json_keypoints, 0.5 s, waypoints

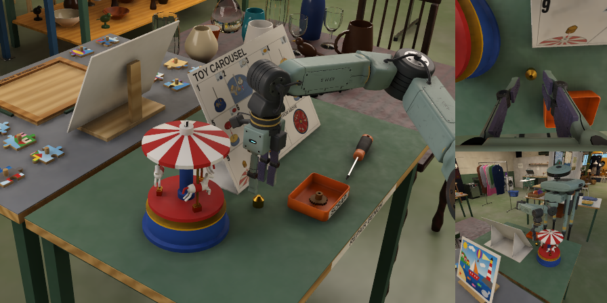R 657 123 69, 0 0 -100, 9 -100 0, 41. Base. Camera -20 1034 835, 55 -65 -52, -74 -67 4
{"arm": {"points": [656.9, 123.6, 188.5, 654.7, 153.4, 68.4, 660.0, 92.8, 68.7]}, "base": [0.0, 0.0, 0.000]}

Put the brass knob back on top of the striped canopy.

{"arm": {"points": [658.6, 123.0, 142.3, 655.5, 153.2, 22.3, 660.8, 92.7, 22.3]}, "base": [0.0, 0.1, 0.000]}
